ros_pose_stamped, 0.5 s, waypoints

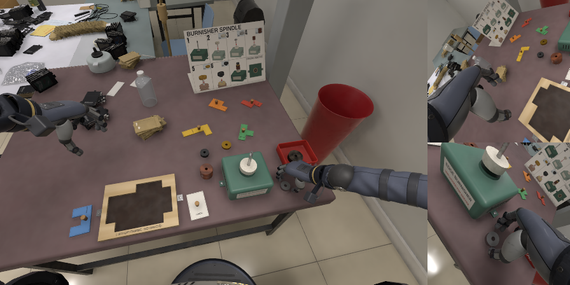R 449 -262 33, 0 0 -100, 78 63 0, 45, tips 15 17 124, 24 77 125, 6 77 125, -10 40 66, -21 39 60. L 420 319 322, 0 -1 -100, -95 30 0, 64, tips 15 -7 125, 24 -86 126, 6 -86 125, -10 -40 66, -22 -39 60. Base. Head 2 53. Camera 123 2 714, 60 2 -80, 3 -100 0
right_pose: {position: {x: 0.4485, y: -0.2616, z: 0.0333}, orientation: {x: -0.430, y: -0.903, z: 0.001, w: 0.001}}
right_gripper: {position: 0.0451}
right_thumb: {thumb_x: 0.0150, thumb_y: 0.0168, thumb_z: 0.1244}
right_index: {index_x: 0.0237, index_y: 0.0766, index_z: 0.1251}
right_middle: {middle_x: 0.0064, middle_y: 0.0771, middle_z: 0.1249}
right_ring: {ring_x: -0.0099, ring_y: 0.0403, ring_z: 0.0661}
right_little: {little_x: -0.0215, little_y: 0.0392, little_z: 0.0599}
left_pose: {position: {x: 0.4196, y: 0.3189, z: 0.3223}, orientation: {x: 0.592, y: -0.806, z: 0.002, w: 0.002}}
left_gripper: {position: 0.0642}
left_thumb: {thumb_x: 0.0149, thumb_y: -0.0071, thumb_z: 0.1245}
left_index: {index_x: 0.0242, index_y: -0.0864, index_z: 0.1255}
left_middle: {middle_x: 0.0062, middle_y: -0.0862, middle_z: 0.1252}
left_ring: {ring_x: -0.0100, ring_y: -0.0402, ring_z: 0.0658}
left_little: {little_x: -0.0215, little_y: -0.0386, little_z: 0.0598}
base: {forward: 0.0000, left: 0.0000, turn_left: 0.000}
head: {pan: 0.027, tilt: 0.931}

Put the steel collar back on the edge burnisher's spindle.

right_pose: {position: {x: 0.4489, y: -0.2619, z: 0.0149}, orientation: {x: -0.431, y: -0.902, z: 0.001, w: 0.001}}
right_gripper: {position: 0.0327}
right_thumb: {thumb_x: 0.0151, thumb_y: 0.0220, thumb_z: 0.1245}
right_index: {index_x: 0.0228, index_y: 0.0738, index_z: 0.1252}
right_middle: {middle_x: 0.0064, middle_y: 0.0743, middle_z: 0.1260}
right_ring: {ring_x: -0.0099, ring_y: 0.0403, ring_z: 0.0653}
right_little: {little_x: -0.0212, little_y: 0.0392, little_z: 0.0600}
left_pose: {position: {x: 0.4200, y: 0.3186, z: 0.3221}, orientation: {x: 0.592, y: -0.806, z: 0.002, w: 0.002}}
left_gripper: {position: 0.0643}
left_thumb: {thumb_x: 0.0147, thumb_y: -0.0072, thumb_z: 0.1245}
left_index: {index_x: 0.0242, index_y: -0.0869, index_z: 0.1255}
left_middle: {middle_x: 0.0061, middle_y: -0.0868, middle_z: 0.1253}
left_ring: {ring_x: -0.0100, ring_y: -0.0401, ring_z: 0.0658}
left_little: {little_x: -0.0211, little_y: -0.0392, little_z: 0.0594}
head: {pan: 0.026, tilt: 0.929}
